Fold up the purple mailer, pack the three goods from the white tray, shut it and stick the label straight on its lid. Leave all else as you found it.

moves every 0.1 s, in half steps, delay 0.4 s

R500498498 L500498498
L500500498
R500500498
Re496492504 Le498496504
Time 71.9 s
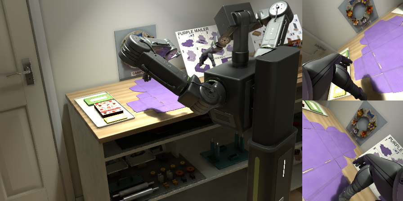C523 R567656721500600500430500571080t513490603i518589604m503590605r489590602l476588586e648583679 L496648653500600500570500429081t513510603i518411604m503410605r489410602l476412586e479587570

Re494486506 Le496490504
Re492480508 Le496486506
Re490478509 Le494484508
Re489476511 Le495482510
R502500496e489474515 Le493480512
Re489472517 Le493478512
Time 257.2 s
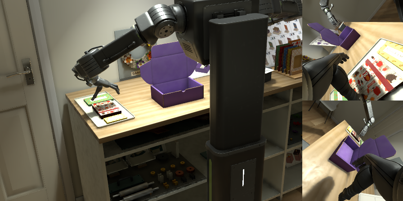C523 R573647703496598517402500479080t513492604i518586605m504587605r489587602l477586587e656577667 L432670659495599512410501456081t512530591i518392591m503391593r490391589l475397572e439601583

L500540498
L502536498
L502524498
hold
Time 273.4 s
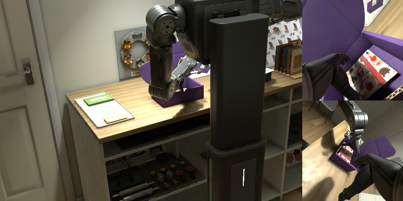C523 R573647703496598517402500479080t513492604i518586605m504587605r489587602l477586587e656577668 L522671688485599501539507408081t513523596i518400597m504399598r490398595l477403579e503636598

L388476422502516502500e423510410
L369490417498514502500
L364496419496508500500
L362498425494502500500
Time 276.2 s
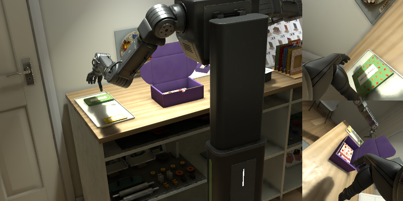C523 R573647703496598517402500479080t513492604i518586605m504587605r489587602l477586587e656577667 L418666690486599497547504412081t513523596i518399597m504398598r490398595l477403579e460620600

hold
L498528506500502500500
L497556514
L497570518502504500500
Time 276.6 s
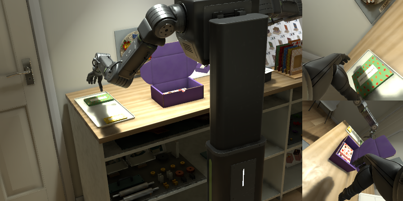C523 R573647703496598517402500479080t513492604i518586605m504587605r489587602l477586587e656577667 L418666690486599497547504412081t513523596i518399597m504398598r490398595l477403579e460620601

L497566514502504502500
L498556506
L500546502
L500536498
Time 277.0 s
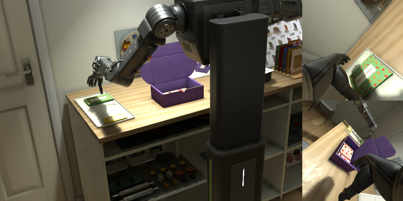C523 R573647703496598517402500479080t513492604i518586605m504587605r489587602l477586587e656577667 L417673692486599497546503411081t513523596i518399597m504398598r490398595l477403579e462619604

L500528496
L502516498
hold
hold
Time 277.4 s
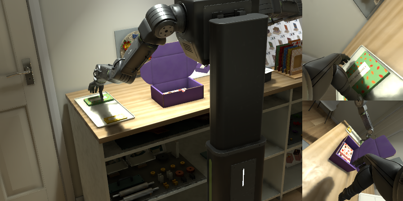C523 R573647703496598517402500479080t513492604i518586605m504587605r489587602l477586587e656577667 L417682694486599497545504411081t513523596i518399597m504398598r490398595l477403579e464618609

hold
hold
hold
L500498496
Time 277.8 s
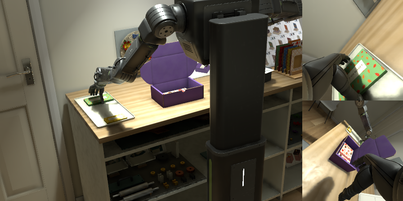C523 R573647703496598517402500479080t513492604i518586605m504587605r489587602l477586587e656577667 L417684694485599498545504411081t513523596i518399597m504398598r490398595l477403579e465618610

hold
hold
L500498496
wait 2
Lt500495503i500506504m500505504r500504503l500505504
Lm500505503
Li500507504m500506504r500504503l499505504
Lt500497501i500507504m500506503r500505503l499506504
Lt500498501i500506503m500505503r500505503l499506504
Li500507503m500506503r500505503
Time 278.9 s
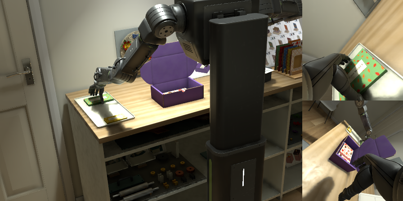C523 R573647703496598517402500479080t513492604i518586605m504587605r489587602l477586587e656577667 L417684693485599498545504411081t513520598i518403600m504401601r490401597l477408583e465618610

Lt500498502i500501501m500505502r500505503l500504502
Lt500497502m500505501r500505502l500504502
Lt500495502m500505500r500506501
Lt500493503m500505500r500505500l500502501
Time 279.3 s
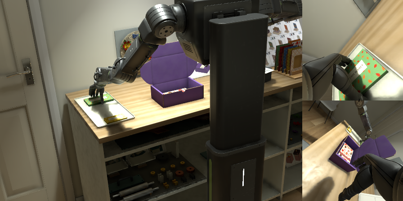C523 R573647703496598517402500479080t513492604i518586605m504587605r489587602l477586587e656577667 L417684693485599498545504411081t512516600i518410604m504408604r490406600l476415587e465618610

Lt500498500m500501500r500505500l500503501
Lt500491503i500505502m500502501r500502500l500498499
Lt501481504i500510503m500504501
Lt501473505i500512503m500507500r500503501
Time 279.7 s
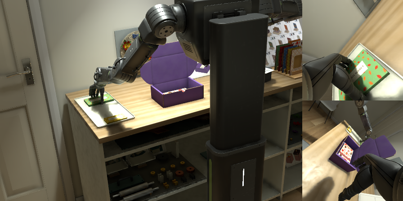C523 R573647703496598517402500479080t513492604i518586605m504587605r489587602l477586587e656577667 L417684693485599498545504411081t512514602i518410604m504413605r490413602l476419589e465618610

Lm500507500
Lt501473506i499513503m500509500l500502501
Lm500510500r500504501
Li500514503
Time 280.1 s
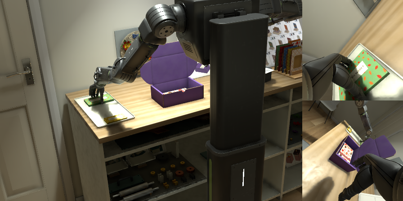C523 R573647703496598517402500479080t513492604i518586605m504587605r489587602l477586587e656577667 L417684693486599497545504411081t512514601i518412605m504413605r490414602l476417589e464618610

L500498498i500513503
L500492496
L500484496
L500476496
L502462498
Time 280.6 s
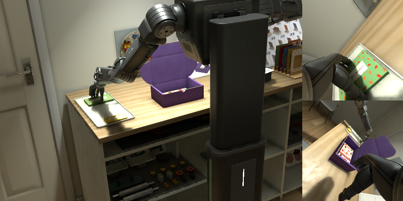C523 R573647703496598517402500479080t513492604i518586605m504587605r489587602l477586587e656577667 L417684693486599497545504411081t512512603i518413605m504414605r489414602l476419589e464618610

L502446498
L502448498
L500466498t498475504
L500484498
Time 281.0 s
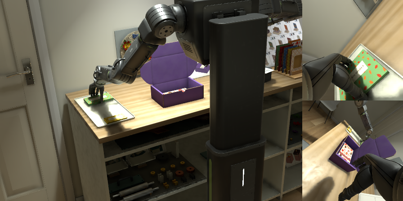C523 R573647703496598517402500479080t513492604i518586605m504587605r489587602l477586587e656577667 L417681693485599497545504411081t513512603i518413605m504414605r489414602l477419589e464619608

hold
hold
hold
L515486483500506500500
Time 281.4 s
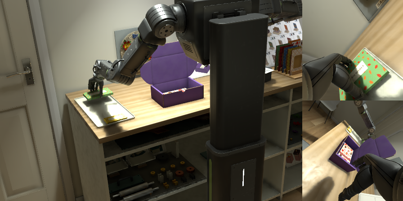C523 R573647703496598517402500479080t513492604i518586605m504587605r489587602l477586587e656577667 L417674693485599497545504411081t513512603i518413605m504414605r489414602l476419589e462619605

L530474468502510500500
L555466447502510500500
L577464434502506500500
L594466423502504500500
L606468418502502500500
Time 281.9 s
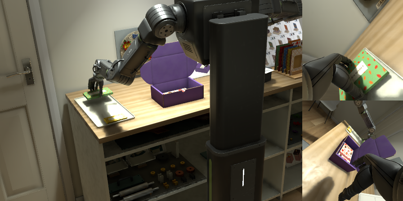C523 R573647703496598517402500479080t513492604i518586605m504587605r489587602l477586587e656577667 L418673692485599498543504410081t512512603i518413605m504414605r489414602l476419589e462621601

L614472416502504500500
L620478418502506500500
L622480423502508500500
L625482431502508500500
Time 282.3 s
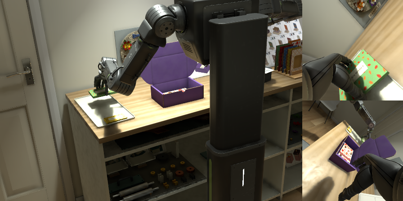C523 R573647703496598517402500479080t513492604i518586605m504587605r489587602l477586587e656577667 L431667682485599500540506408081t512512603i518413605m504414605r489414602l476419589e464627585

L630484449502508500500t499476504i500512503m500510501e544518452
L637488469502508500500
L638492491502506500500
L635494509502504500500
